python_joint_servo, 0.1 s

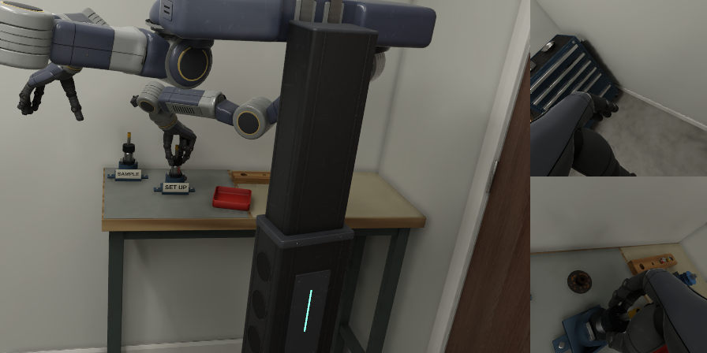R joints -38 56 -7 29 -30 -96 106, 559 37 102, 0 -1 -100, 42 -91 1, 27, tips 10 23 124, 25 64 125, 6 66 126, -10 42 56, -22 42 51. L joints 103 99 -88 131 61 -72 87, 360 400 314, 11 -9 -99, -65 -76 0, 96, tips 15 12 123, 21 -106 124, 4 -106 125, -13 -107 122, -28 -104 102. Torso joints 698. Base. Camera -956 568 704, 81 -45 -37, -44 -89 11
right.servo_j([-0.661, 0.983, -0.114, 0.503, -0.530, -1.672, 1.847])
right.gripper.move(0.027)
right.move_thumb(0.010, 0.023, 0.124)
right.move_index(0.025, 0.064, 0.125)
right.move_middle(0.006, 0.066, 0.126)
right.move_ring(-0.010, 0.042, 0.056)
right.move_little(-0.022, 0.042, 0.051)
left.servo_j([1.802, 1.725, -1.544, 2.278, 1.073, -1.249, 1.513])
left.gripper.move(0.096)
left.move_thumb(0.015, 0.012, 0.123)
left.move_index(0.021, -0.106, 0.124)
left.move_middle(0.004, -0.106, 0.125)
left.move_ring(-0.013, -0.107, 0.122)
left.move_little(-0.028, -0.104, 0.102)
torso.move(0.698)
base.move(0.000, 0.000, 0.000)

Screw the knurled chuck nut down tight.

right.servo_j([-0.662, 0.986, -0.112, 0.499, -0.529, -1.674, 1.853])
right.gripper.move(0.013)
right.move_thumb(0.013, 0.032, 0.122)
right.move_index(0.024, 0.060, 0.124)
right.move_middle(0.006, 0.061, 0.124)
right.move_ring(-0.011, 0.043, 0.056)
left.servo_j([1.803, 1.725, -1.545, 2.277, 1.073, -1.248, 1.512])
